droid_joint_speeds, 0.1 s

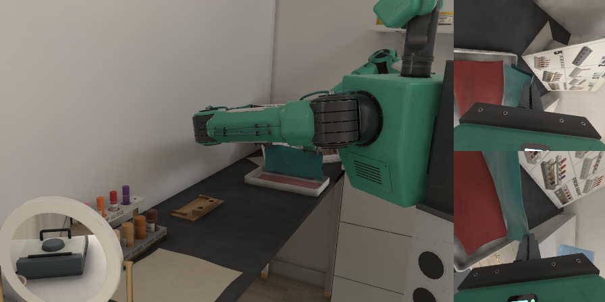R joints 107 18 -123 111 -109 97 -120, 563 -166 142, 38 -60 -71, 38 -60 71, 3. L joints 78 20 -86 80 79 -42 91, 734 -63 141, 37 -61 -70, 38 -59 71, 3. Torso joints 602. Base. Camera -641 972 567, 83 -50 -26, -51 -86 3

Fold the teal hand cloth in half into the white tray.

[0.00, 0.00, 0.00, 0.00, 0.00, 0.00, 0.00, 0.96, 0.00, 0.00, 0.00, 0.00, 0.00, 0.00, 0.00, 0.96, 0.000, 0.000, 0.000, 0.00]
